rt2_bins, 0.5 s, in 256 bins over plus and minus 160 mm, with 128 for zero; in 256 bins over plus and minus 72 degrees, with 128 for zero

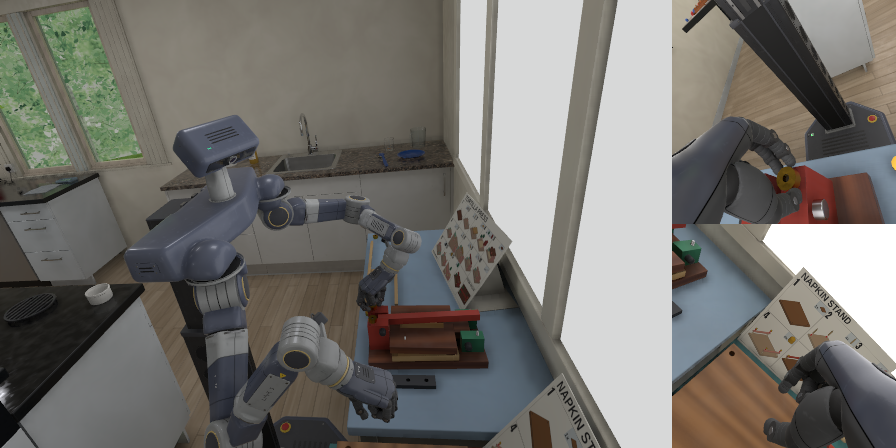R 414 -359 242, 0 0 -100, 99 17 0, 18, tips 15 24 125, 16 69 125, 7 44 74, -10 40 66, -22 39 59. L 380 94 140, 0 1 -100, 93 37 0, 22, tips 16 -30 124, 24 -68 126, 6 -67 125, -9 -40 60, -21 -39 54. Base. Camera 487 -847 887, -18 88 -43, 98 13 -13

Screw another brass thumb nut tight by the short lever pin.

0 128 129 128 128 128 128 208 128 128 128 128 128 128 128 128 128 128 128 128 128 128 128 126 129 128 128 127 234 197 127 128 128 128 128 128 128 128 128 128 128 128 128 128 128 128 128 128
